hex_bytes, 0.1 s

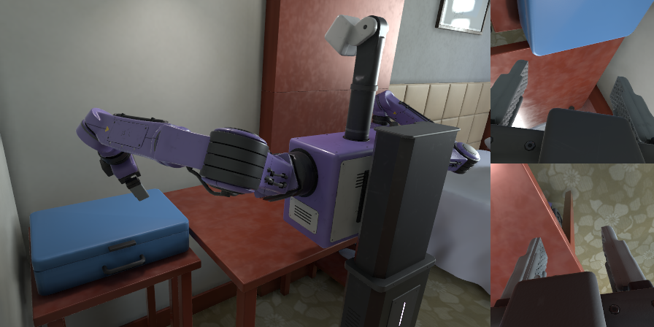R 559 355 1266, 0 100 0, 93 0 36, 60. L -273 318 770, 10 79 61, -49 -50 72, 90. Base. Camera 587, 1 32 95, 100 -4 0

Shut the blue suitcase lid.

done
